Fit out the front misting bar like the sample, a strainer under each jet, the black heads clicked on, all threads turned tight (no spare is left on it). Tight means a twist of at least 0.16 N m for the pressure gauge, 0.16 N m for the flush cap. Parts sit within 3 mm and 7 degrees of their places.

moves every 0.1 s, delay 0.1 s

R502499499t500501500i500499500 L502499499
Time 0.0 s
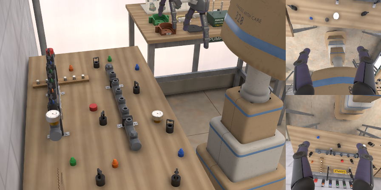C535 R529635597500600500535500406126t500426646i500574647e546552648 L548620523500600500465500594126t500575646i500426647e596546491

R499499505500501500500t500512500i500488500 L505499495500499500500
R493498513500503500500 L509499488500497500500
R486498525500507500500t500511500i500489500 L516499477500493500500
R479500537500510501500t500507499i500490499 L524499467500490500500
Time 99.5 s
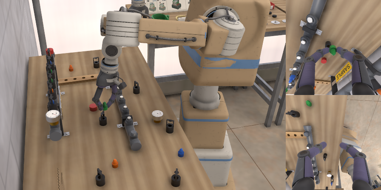C535 R499664618500600500597500524035t500473646i500525646e515574664 L472682513485599496431487429017t500516646i500483646e490589468

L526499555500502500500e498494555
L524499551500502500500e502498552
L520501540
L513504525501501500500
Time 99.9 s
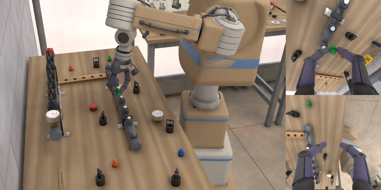C535 R499664618500600500597500524035t500473646i500525646e515574664 L481683534485599496430486430017t500516646i500483646e491588490

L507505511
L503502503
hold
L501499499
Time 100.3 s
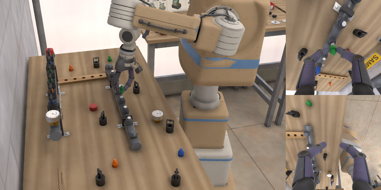C535 R499664618500600500597500524035t500473646i500525646e515574664 L483684538485599497429487431017t500516646i500483646e491590493

hold
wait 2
L501499497
hold
hold
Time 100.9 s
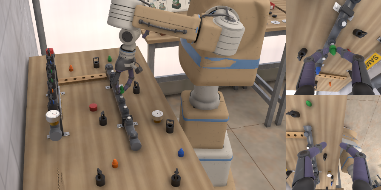C535 R499664618500600500597500524035t500473646i500525646e515574664 L483685537485599497429487431017t500516646i500483646e491590493

L501499499
hold
L501500499
L501505499
L500511499
L500512498
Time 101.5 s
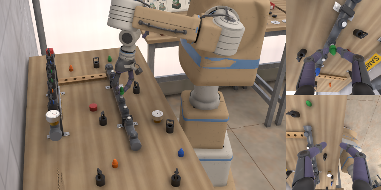C535 R499664618500600500597500524035t500473646i500525646e515574664 L483687537485599497429487431017t500516646i500483646e491592493

L501510498
L502508499
L501508499
L501505499
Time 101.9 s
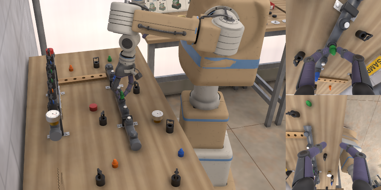C535 R499664618500600500597500524035t500473646i500525646e515574664 L483692537485599497429487431017t500516646i500483646e491595494

hold
Lt500495498i500507498
Lt500493497i500509497
Lt500495498i500507498
Lt500498500i500502500
Lt500501500i500499500
Lt500504500i500497500
Lt500505500i500495500
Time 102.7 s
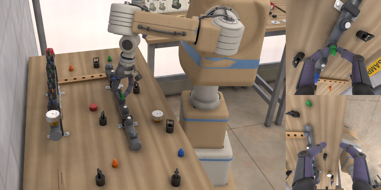C535 R499664618500600500597500524035t500473646i500525646e515574664 L483692537485599497429487431019t500518646i500482646e491595494

Lt500515500i500485501
Lt500512500i500489501
hold
Lt500502500
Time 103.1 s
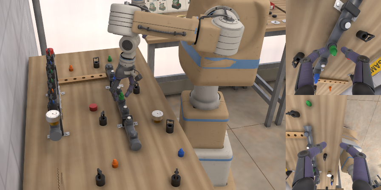C535 R499664618500600500597500524035t500473646i500525646e515574664 L483692537485599497429487431044t500531646i500471646e491596494

Li500499500
L501497499
L501490499
L501481497500501500500
L501472490500502499500
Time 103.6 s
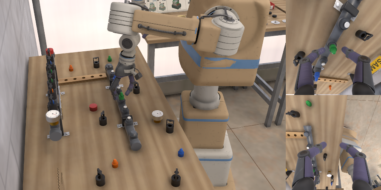C535 R499664618500600500597500524035t500473646i500525646e515574664 L483689537485599497429487431044t500531646i500470646e491593493

L500466479500504499500e502470479
L500474462499507498500e502471465
L500487449499509497500
L499495441499510496500
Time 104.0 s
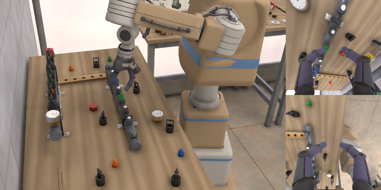C535 R499664618500600500597500524035t500473646i500525646e515574664 L482679522487599498422488438044t500531646i500470646e491582477

L499498441499511496500
L500499442499511496500
L500499441499511496500
L500499441499511496500e522498448
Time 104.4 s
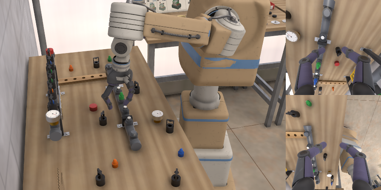C535 R499664618500600500597500524035t500473646i500525646e515574664 L482678497492600499413493452044t500531646i500470646e496582452

L500499441499511497500
L500499441499511497500
L499501443499511497500
L499510448500510497500
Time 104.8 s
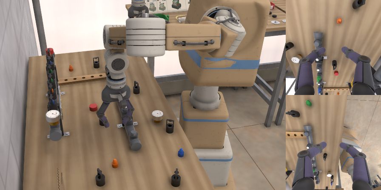C535 R499664618500600500597500524035t500473646i500525646e515574664 L481679472497600500406497467044t500531646i500470646e508583432

L500521456500509497500
L500532470499506499500e506528487
L500537485499503500500e498532496
L501532494e497529499
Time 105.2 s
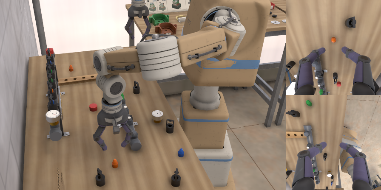C535 R499664618500600500597500524035t500473646i500525646e515574664 L481692458501600500403501476044t500531646i500470646e513594425

L502520499
L502509501
hold
hold
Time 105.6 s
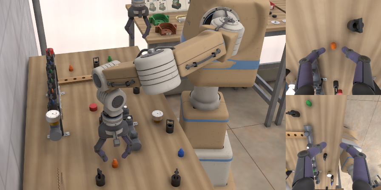C535 R499664618500600500597500524035t500473646i500525646e515574664 L481698457500600500403500476044t500531646i500470646e512599425

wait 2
L501498501
L500498502
L500498503
hold
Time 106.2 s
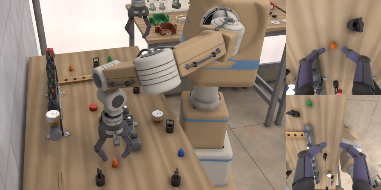C535 R499664618500600500597500524035t500473646i500525646e515574664 L481698458500600500403500476044t500531646i500470646e512598425

hold
hold
L502507499t500495500i500505500
L502515499500501500500
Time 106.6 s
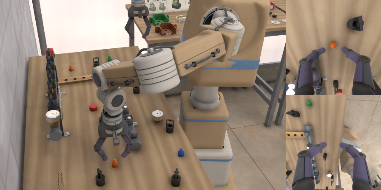C535 R499664618500600500597500524035t500473646i500525646e515574664 L481699458500600500403500476043t500530646i500470646e512599426

L502517500t500495500
L501515500t500495500i500505500
L501509500t500495500i500505500
Lt500495500
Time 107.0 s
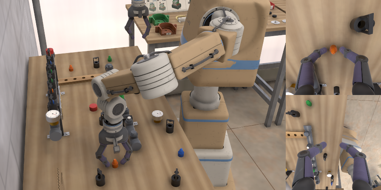C535 R499664618500600500597500524035t500473646i500525646e515574664 L481705458500600500403500477030t500523646i500477646e511603427

Lt500495500i500505500
Lt500495500i500505500
Lt500495500
Lt500495500i500505500
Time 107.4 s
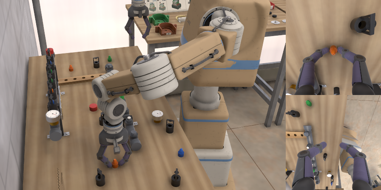C535 R499664618500600500597500524035t500473646i500525646e515574664 L481705458500600500403500477020t500518646i500482646e511603426

Lt500495500i500505500
L502498501t500498499i500504499
L502491501t500494497i500510496
L501481501t500490495i500516493
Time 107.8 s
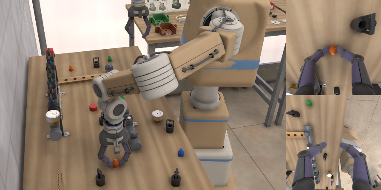C535 R499664618500600500597500524035t500473646i500525646e515574664 L481704458500600500403500477017t500517646i500483647e511602426

L501468503
L501459508t500489496i500515494
L503459523
L505466539e483480519
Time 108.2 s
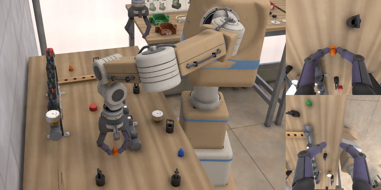C535 R499664617500600500597500524035t500473646i500525646e515574664 L481689462499600500403499477015t500516645i500484646e512595426

L506480550e474486530
L506492557e469494539
L507498557e470499543
L507499558e472500548
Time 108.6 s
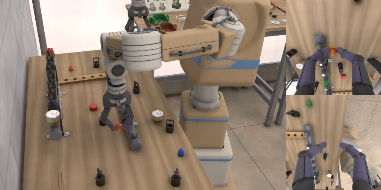C535 R499664618500600500597500524035t500473646i500525646e515574664 L483684485500600499403500477015t500516646i500484646e500591441

L507499558
L507499557
L506499553e486494551
L505499546e491492546
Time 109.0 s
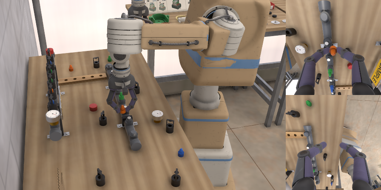C535 R499664618500600500597500524035t500473646i500525646e515574664 L486684510500600499403500477015t500516646i500484646e491590463

L505498534
L504498521
L502499510
hold
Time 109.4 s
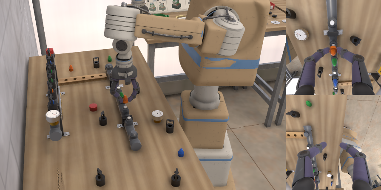C535 R499664618500600500597500524035t500473646i500525646e515574664 L487684521500600499403500477015t500516646i500484646e490589474

hold
hold
hold
hold
L501499497
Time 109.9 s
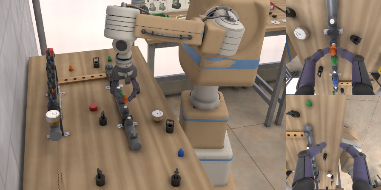C535 R499664618500600500597500524035t500473646i500525646e515574664 L487684521500600500403500477015t500516646i500484646e490589474

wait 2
L502499499
hold
L501500499
L501506499
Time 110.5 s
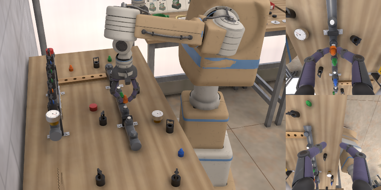C535 R499664618500600500597500524035t500473646i500525646e515574664 L487684520500600500403500477015t500516646i500484646e490590473

L501512499500499500500
L501513499
L500511499
L501509499
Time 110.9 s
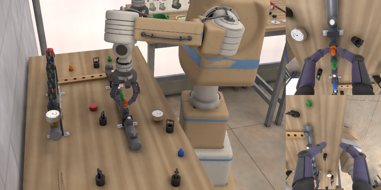C535 R499664618500600500597500524035t500473646i500525646e515574664 L487689520500600500403500476015t500516646i500484646e489594474

L501508499
L501505499
hold
hold
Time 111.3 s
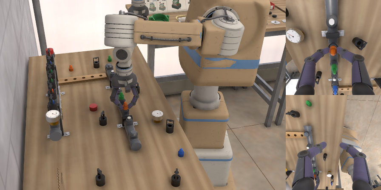C535 R499664618500600500597500524035t500473646i500525646e515574664 L487692520500600500403500476015t500515645i500484646e489595474

Lt500495498i500508497
Lt500499500i500501500
Lt500502500i500498500
Lt500504500i500496500
Lt500512500i500490500
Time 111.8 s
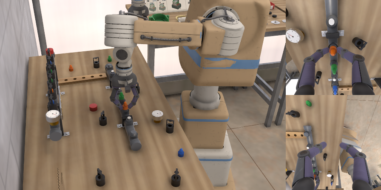C535 R499664618500600500597500524035t500473646i500525646e515574664 L487693520500600500403500476019t500518646i500482646e489596474

Lt500515500i500486500
Lt500511500i500490500
Lt500505500
hold
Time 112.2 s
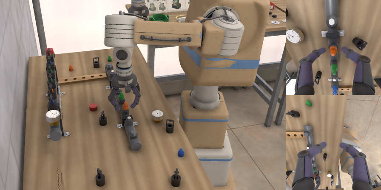C535 R499664618500600500597500524035t500473646i500525646e515574664 L487693520500600500403500476045t500531646i500470646e489596474

hold
L501493499
L501484499
L500481490500503500500
L498482475500507500500
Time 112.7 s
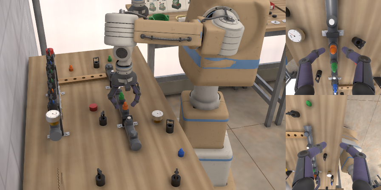C535 R499664618500600500597500524035t500473646i500525646e515574664 L487688520500600500403500476045t500531646i500470646e490592472

L497487468500509500500
L497494471500508500500
L498498481500505500500
L500499492
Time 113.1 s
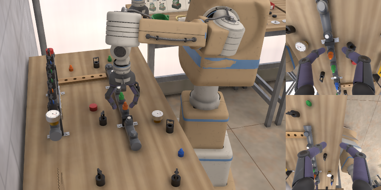C535 R499664618500600500597500524035t500473646i500525646e515574664 L485684508500600500401500488045t500531646i500470646e492589461

hold
hold
hold
hold
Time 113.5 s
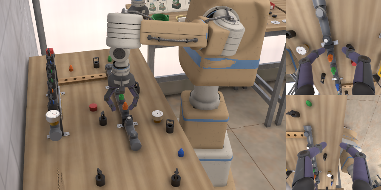C535 R499664618500600500597500524035t500473646i500525646e515574664 L485684507500600500401500489045t500531646i500470646e492589461

B499496507
B496490521
B493483536
B491477548
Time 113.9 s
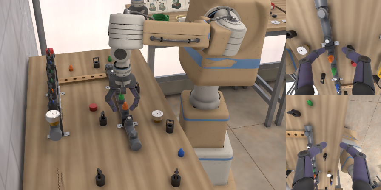C535 R497664617501600500596499528035t500473646i500525646e510574665 L488685506500600500401500484045t500531646i500470646e499589460

B490471559
B489468566
B488465572
B488464574
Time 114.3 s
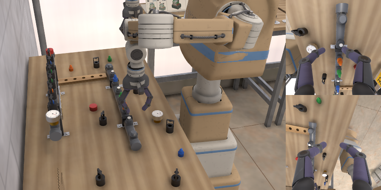C535 R490664616500600500589500545035t500473646i500525646e493574665 L501685505500600500406500467045t500531646i500470646e522589462

B489466570
B489469565
B490472558
B492477547
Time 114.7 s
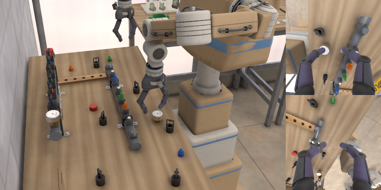C535 R483664613500600500578500562035t500473646i500525646e476574661 L516685506500600500415500448045t500531646i500470646e545589468

B494484533
B496491519
hold
hold
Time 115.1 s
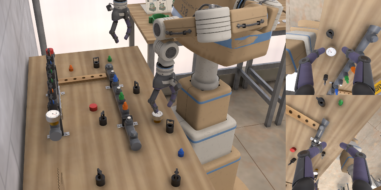C535 R480664611500600500573500569035t500473646i500525646e471574659 L523684508500600500419500441045t500531646i500470646e552589471

hold
hold
hold
L506499491500503500500
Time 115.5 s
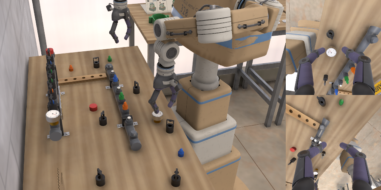C535 R480664611500600500573500569035t500473646i500525646e471574660 L523685508500600500419500441045t500531646i500470646e552589471

L511499478500506500500
L516499463500510500500
L521499452500514500500
L525499444500516500500
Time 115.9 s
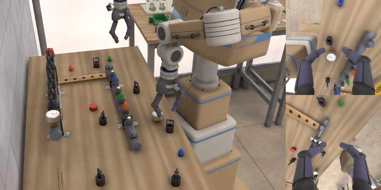C535 R480664611500600500573500569035t500473646i500525646e471574660 L527685496500600500413500451045t500531646i500470646e563589462

L526502443500517500500
L522515451500515500500e535507482
L516527464499511500500e519517490
L509528481499506500500e507523495
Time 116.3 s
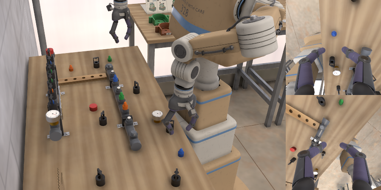C535 R480664611500600500573500569035t500473646i500525646e471574660 L537689474500600501404500471045t500531646i500470646e579593453

L504522494e501520498
L501511500e498511500
Le498502500
hold
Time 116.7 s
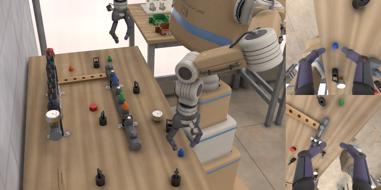C535 R480664611500600500573500569035t500473646i500525646e471574660 L538698470500600500403501474045t500531646i500470646e579598452

hold
L501500501
hold
L499503501500501500500t500495500i500504500
